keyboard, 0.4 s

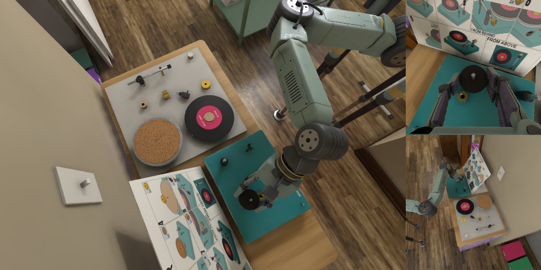R 109 578 -6, -42 80 -42, -72 0 70, 53. Base. Camera 683, -4 96 29, 100 4 0

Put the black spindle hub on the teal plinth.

> d38 f8 w8 x9
